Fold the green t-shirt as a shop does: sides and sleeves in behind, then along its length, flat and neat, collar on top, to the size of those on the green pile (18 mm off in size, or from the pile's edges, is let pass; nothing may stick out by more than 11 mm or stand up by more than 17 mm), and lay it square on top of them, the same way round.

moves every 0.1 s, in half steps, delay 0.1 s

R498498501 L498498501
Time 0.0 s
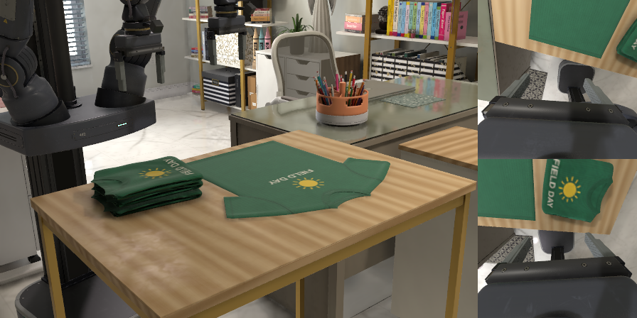C519 R437570602500600500432500427110e366482618 L490566666500600500432500427110e441482722

B502503502
B507510509
B515519517
B522529526
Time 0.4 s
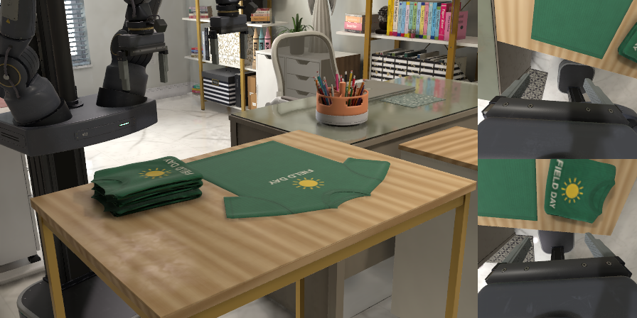C519 R441570604500600500433500426110e368482618 L493565669500600500433500426110e442482723

B528538533
B532545539
B536552545
B538554547
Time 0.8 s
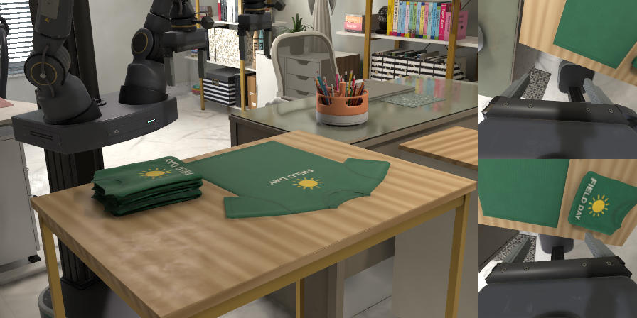C519 R469570616500600500441500420110e393482623 L514566686500600500441500419110e457482734

B539555548
L496498501 B539555548
B536551545
B533547541
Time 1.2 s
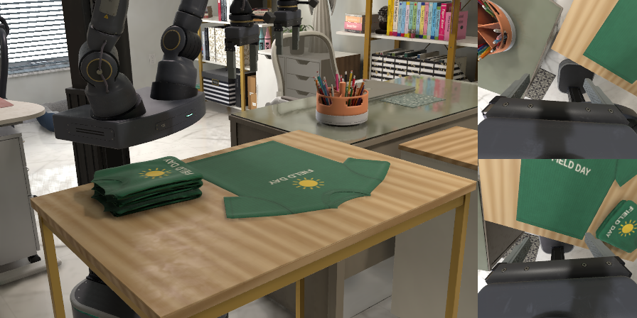C519 R509570641499600500454500411110e436482637 L543566717500600500454500411110e480482757

B529540535
B524532528
B517523521
R496500496 B510513512
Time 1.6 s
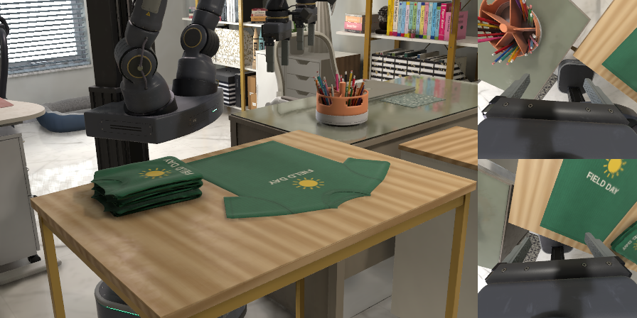C519 R530570657499600500462500408110e457482647 L557566736500600500462500408110e490482771

hold
hold
hold
hold
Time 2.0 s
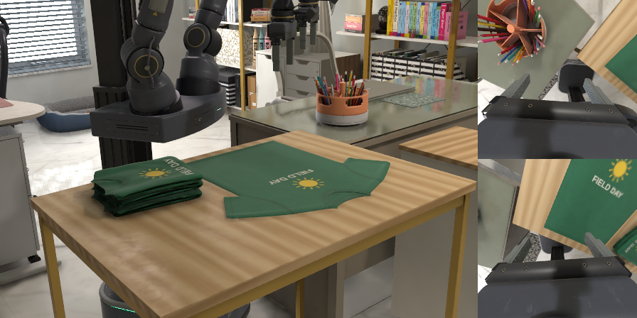C519 R530570658500600500462500407110e458482647 L557566737500600500462500407110e491482772

hold
hold
hold
R502500490500502500496 L494498492500502500496
R508502480500502498492 L490498486500502500492
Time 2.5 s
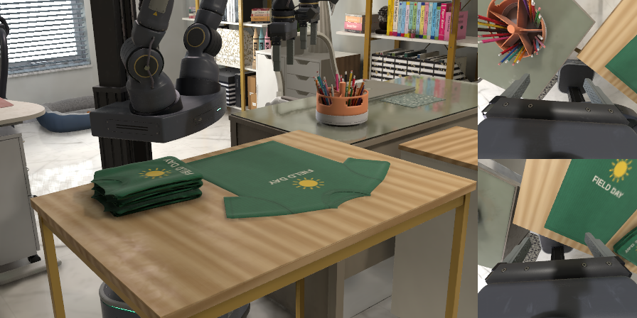C519 R531570658500600500462500407110e459482647 L558566737500600500462500407110e492482772

R516506466498504498500 L486500476500504500500
R520508456498506498488 L482500470500504500488
R525510446498508498500 L478502462500506500500
R531512434498510496496 L474504452500508500496
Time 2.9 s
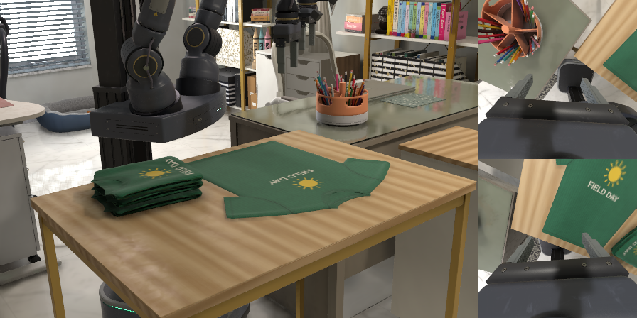C519 R535571651501600499459499409098e462484646 L555566732500600500460500408098e492482771

R537516424498512494500 L469508444500510500500
R539520418498514494496 L465510440500510500496
R541524416498514494500 L463514438500510500500
R541526420496512494496 L461516438500510500496
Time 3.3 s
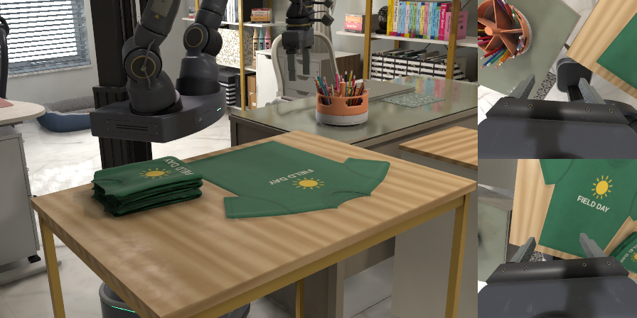C519 R542575637503600498452500412090e467487643 L550568722500600500454500411090e493482769

R539528422496514494500 L461520438500512500500
R537528426496514494495 L463522440500512498495
R535528428496514494500 L463524442498510498500
R535530432496512494496 L461524444498510500496
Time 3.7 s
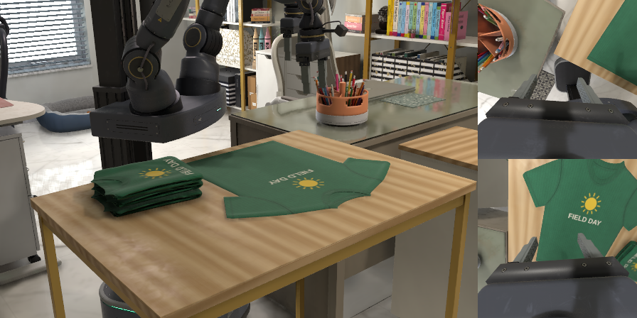C519 R550580620506600495444499417081e475493638 L542572709500600501447501415081e496482764

R533530438498512494500 L463524444500510500500
R531532442498514496496 L463528446500512500496
R531534444496514496500 L461530446500512500500
R531536446496512496496 L461532446498512500496
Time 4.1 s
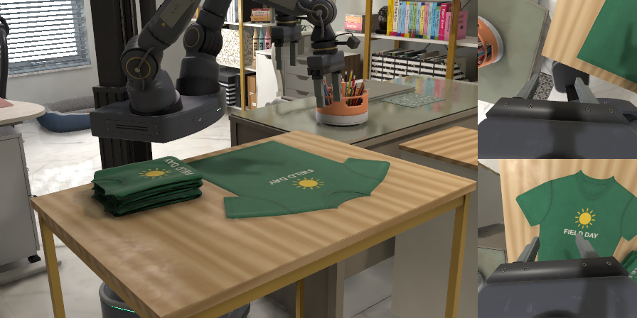C519 R558587607509599492436500423073e483501634 L535578698500600500441501419073e500483758

R527536450496510496500 L463534448498510500500
R526540452498508496496 L461542448500512500496
R526542454498508496500 L461548450500512500500
R526544456496508496496 L461556450500512500496
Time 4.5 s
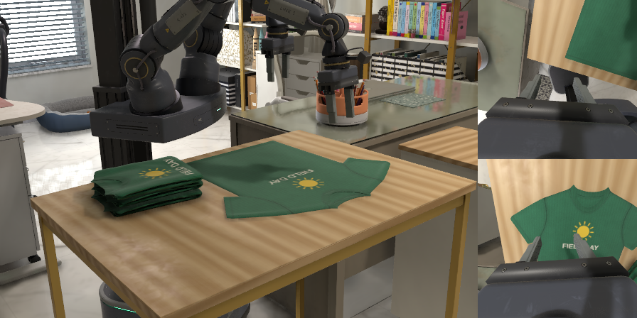C519 R564595596510599490430500428065e490510630 L527585687500600500434500424065e504485748

R526548458496508496500 L462562452498510500500
R524550460496508496496 L462568452498512500496
R522550464498508498500 L464570454500512500500
R520550466498508498496 L464574454500512500496
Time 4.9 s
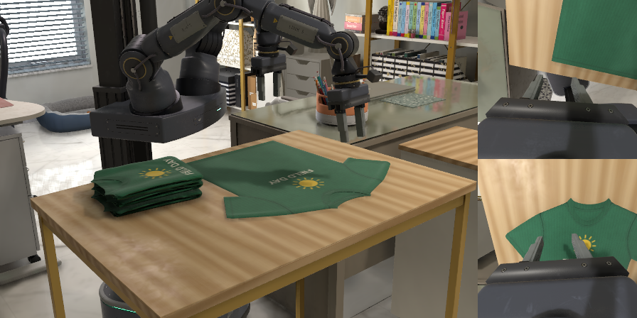C519 R571607586512598486426500433057e497525625 L519600675500600500427500431057e509491731

R518548472498508498500 L468570460498510500500
R514544478496506496496 L470564466498508500496
R510538484498506498500 L474554472500508500500
R508528486498504498496 L478544478500506500496
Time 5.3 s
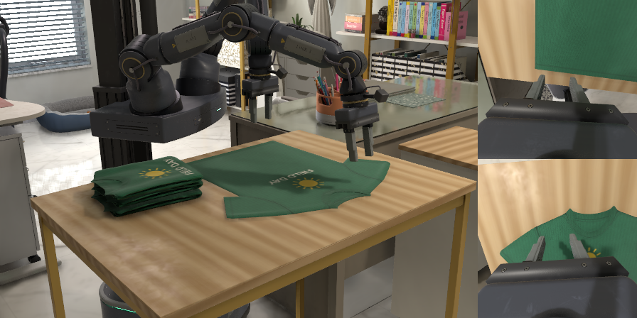C519 R574617580512598484422500437049e500536622 L512615667500600500423500436049e511498717

R506522492498504498500 L484532484498504500500
R504514496 L490524490
R500506498 L494512496500502500500
hold
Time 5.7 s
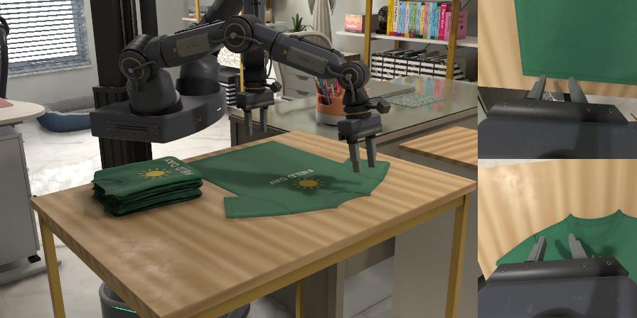C519 R576621578513598484421500439045e501540622 L510621663500600500421500438045e511501712

hold
hold
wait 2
R498496504 L498496504
hold
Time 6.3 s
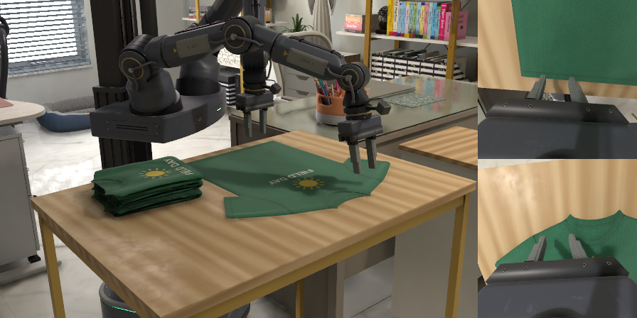C519 R576622578513598484421500439045e501541622 L509622663500600500421500439045e511501711

R498496504
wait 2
R498500502 L500502502
R498504502 L500506502
R498508504 L500510502
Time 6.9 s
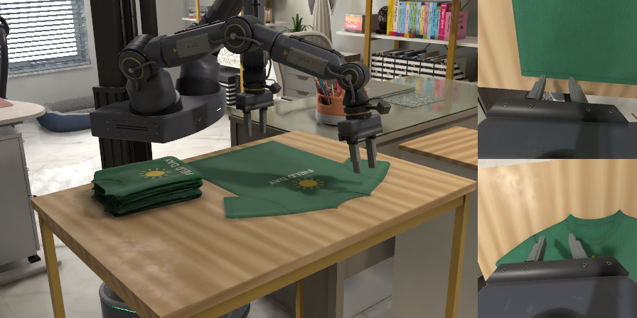C519 R576622578513598483421500439045e501541622 L509622663500600500421500439045e511501711

R498508504 L500512502
R498508504 L500510502
R498508502 L500510502
R498510502 L500510502
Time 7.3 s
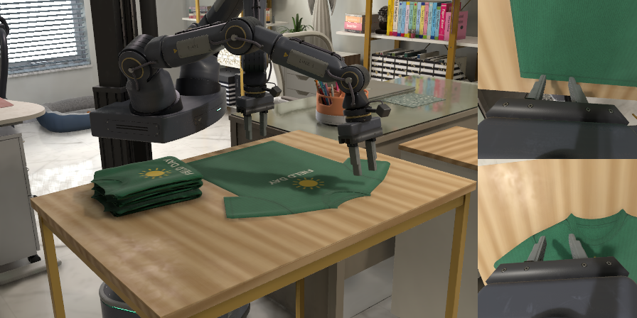C519 R576624578513598483421500439045e502542622 L510624664500600500421500439045e512502710

R498508502 L500512502
R498508504 L500510502
R498508504 L500510504
R498510504 L500510504498500498500
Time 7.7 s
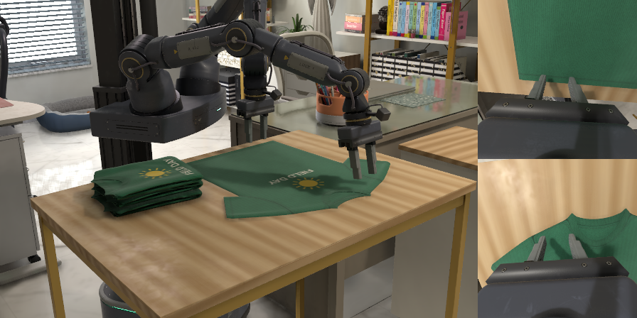C519 R576626578513598484421500439045e502543622 L510627664500600500421500439045e512504708

R498508502 L498510502
R498508502 L498510502
R498508504 L500512502
R498508504 L500512504
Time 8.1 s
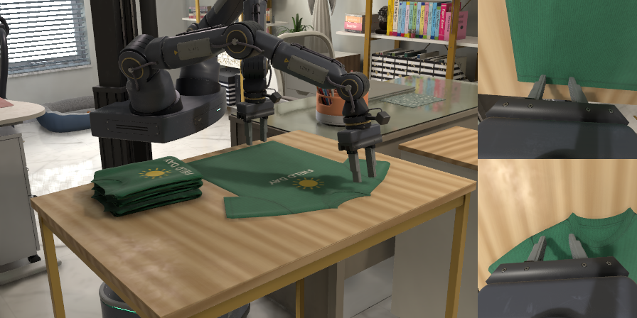C519 R576629578513598483421500439045e502545622 L510629664501600500421500439045e512505707

R498508504 L500510504
R498506502 L500506502
hold
hold
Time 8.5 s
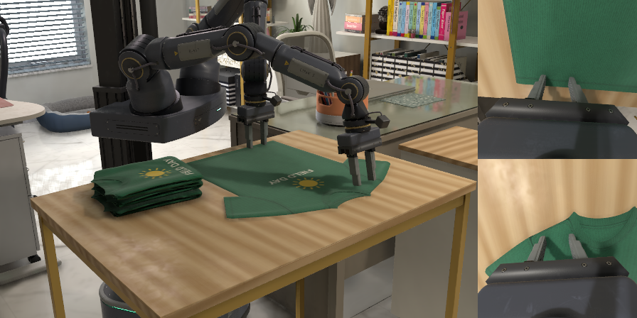C519 R576631579513598483421500439045e502546622 L510631664501600500421500439045e512506706

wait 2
R500500502 L498502502
R500504502 L498504502
R498506502 L498504502
R498504500 L500504502
